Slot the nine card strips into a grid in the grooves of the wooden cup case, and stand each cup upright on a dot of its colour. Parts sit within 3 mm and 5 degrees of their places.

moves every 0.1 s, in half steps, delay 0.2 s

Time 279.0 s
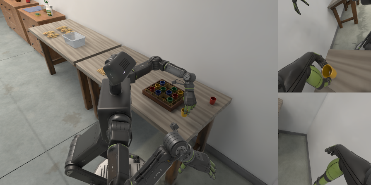C538 R554680355501600500600499505096t515488623i521606624m504606625r487607622l472604602e481682325 L577724489501600501503499600037t515481624i524428625m506430625r490458559l478459554e528678567

Lr500499498l500500499
Li499506499m500501500
hold
L497498503
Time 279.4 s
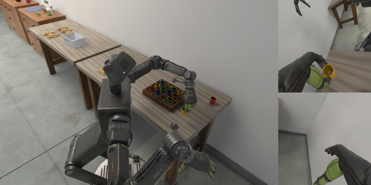C538 R554680355501600500600499505096t515488623i521606624m504606625r487607622l472604602e481682325 L577722489501600501503499600036t515480624i524428626m506432624r490458557l478459553e528677567

L493496511e494492506
L487494522
L475490541
L464488560
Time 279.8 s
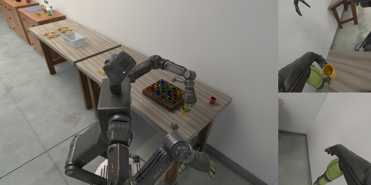C538 R554680355501600500600499505096t515488623i521606624m504606625r487607622l472604602e481682325 L576722492501600501503499600036t515480624i524428626m506432624r490458557l478459553e526676569

L455484576t501495499i499505499
L450486586499502503500r500500501l501500501
L449490589e428496548
L449494589t501494499
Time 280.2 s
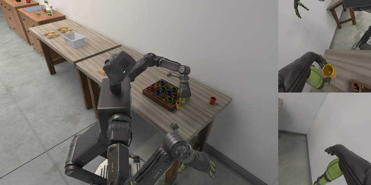C538 R554680355501600500600499505096t515488623i521606624m504606625r487607622l472604602e481682325 L567719507501600500504500600036t515481624i524428625m506432624r490458557l478459553e514677579

L449496589t501493499
L449500589l500500499
L449504589r500500499
L451508588
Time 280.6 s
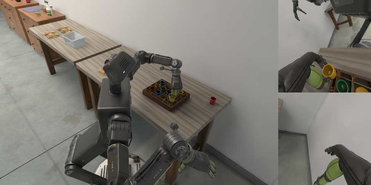C538 R554680355501600500600499505096t515488623i521606624m504606625r487607622l472604602e481682325 L556719527500600500504500600036t515481624i524428625m506432624r490458558l479459553e496678588

L456514578t501494500
L465518562t500495500
L481522535r500500501l501500501
L494522513
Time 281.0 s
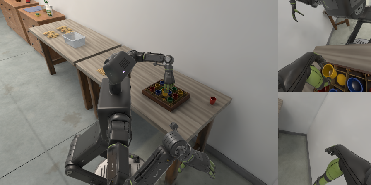C538 R554680355501600500600499505096t515488623i521606624m504606625r487607622l472604602e481682325 L547722544500600500504500600036t515481624i524428625m506432624r490458558l478459552e482679592

L499512503
hold
L500498500
hold
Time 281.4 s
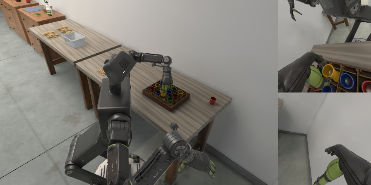C538 R554680355501600500600499505096t515488623i521606624m504606625r487607622l472604602e481682325 L546725545500600500504500600036t514481624i524428625m506432624r490458559l479459553e480680592

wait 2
L502500499
L501500497
hold
L500498500
hold
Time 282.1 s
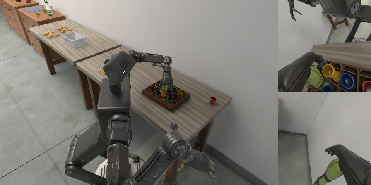C538 R554680355501600500600499505096t515488623i521606624m504606625r487607622l472604602e481682325 L546725545500600500504500600036t514481624i524428625m506432624r490458559l479459553e480680592

hold
L506504500
L511510500498500501500
L511522500
L506534500
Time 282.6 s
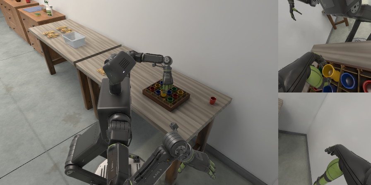C538 R554680355501600500600499505096t515488623i521606624m504606625r487607622l472604602e481682325 L547726545500600500504500600036t514481624i524428625m506432624r490458559l479459553e482680592

L503540501
L501536502500500500500
L500528500t502495499r500501501l500501501
L500520500
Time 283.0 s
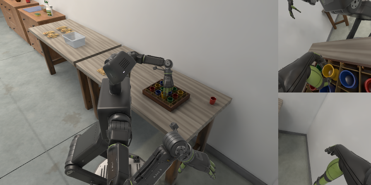C538 R554680355501600500600499505096t515488623i521606624m504606625r487607622l472604602e481682325 L548734545499600499504501600036t514481624i524428625m506432624r490458559l479459553e483682592

L500510500
hold
hold
Lt500496500i500503500
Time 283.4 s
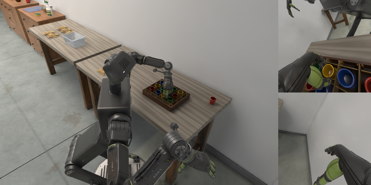C538 R554680355501600500600499505096t515488623i521606624m504606625r487607622l472604602e481682325 L548737545499600499504501600036t515481624i523428625m506432624r490459560l478460554e483682592

L498498501500498500500t500499500i500501500
Lt500501500i500499500m500499500
L500500500500498500500t500503500i500497500m500496500
L500500500t500505500i500495500m500494500
L500498500500498500500t500516500i500484500m500481501r500500502l500500502
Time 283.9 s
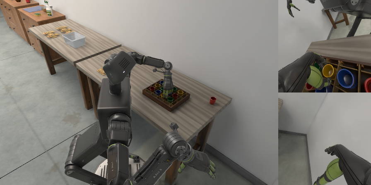C538 R554680355501600500600499505096t515488623i521606624m504606625r487607622l472604602e481682325 L548737545499600499503501600038t515482624i524427626m506432624r490459560l478460554e483682592

L500488500t500516500i500482500m500479501
L500474500500498500500t500511500
L510462498500496500500r500500502l500500502
L524456496500490500500t500501500
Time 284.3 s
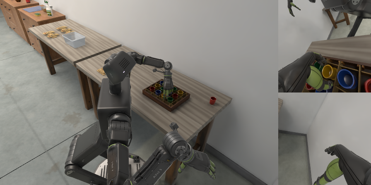C538 R554680355501600500600499505096t515488623i521606624m504606625r487607622l472604602e481682325 L548736545499600499502501600071t515497624i524410626m506411625r490459561l478460556e482682592

Re502500499 L540466492500478500500r500500502e522488496
L551482488500468500500r500500502l501500502
L559490487500464500500
L562492488500464500500r500500502
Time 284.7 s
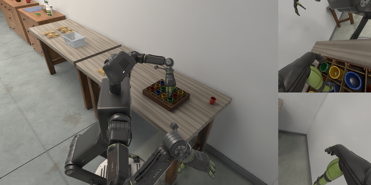C538 R554680355501600500600499505096t515488623i521606624m504606625r487607622l472604602e481682325 L555728544499600499489501599077t515499624i524407626m506408625r490459563l478460558e486680591

L564494489500464500500r500501501l500501501
L564494489500464500500r500501501
L563494492500464500500
L562494494501464497500
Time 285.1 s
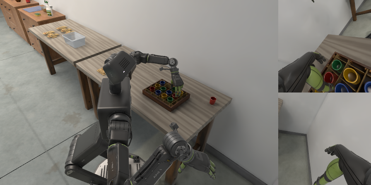C538 R554680355501600500600499505096t515488623i521606624m504606625r487607622l472604602e481682325 L569727541499600499463501593077t515499624i524407626m506408625r490459565l479461560e494680589

L563494496501464497500e531490486
L563496496500464500500e533490486
L561496499500464500500e534488483
L559498500502464499500
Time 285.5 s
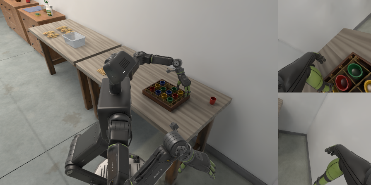C538 R554680355501600500600499505096t515488623i521606624m504606625r487607622l472604602e481682325 L583726539499600499439500579077t515499624i524407626m506408625r490460566l478461560e502678586

L560496501501464497500
L561496503501464497500
L559500504502464499500
L559500504500464500500
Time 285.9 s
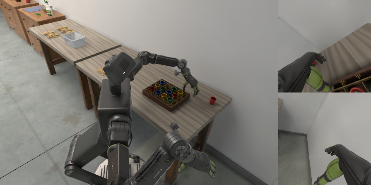C538 R554680355501600500600499505096t515488623i521606624m504606625r487607622l472604602e481682325 L597726539499600499420500559077t515499624i524407626m506408625r490460566l478461560e509676582

L560502506500464500500
L558502507501464497500
L555502505501464497500
L555502505500464500500
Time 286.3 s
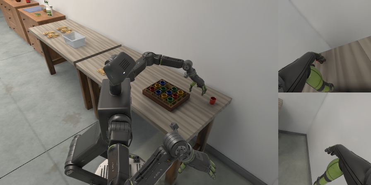C538 R554680355501600500600499505096t515488623i521606624m504606625r487607622l472604602e481682325 L610726540499600499407499536077t515499624i524407626m506408625r490460566l478461560e518675576

L556502507500464500500
L556504507502464499500e543488455
L553504506502464499500
L553502506502464499500
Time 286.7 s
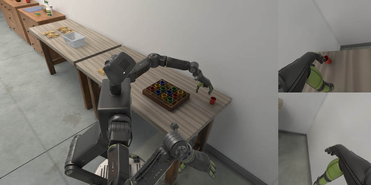C538 R554680355501600500600499505096t515488623i521606624m504606625r487607622l472604602e481682325 L623727541499600499400499509077t515499624i524407626m506408625r490460566l478461560e528674567

L543506506502468499500
L534504505501472497500
L523510504499482498500
L514514503500492500500
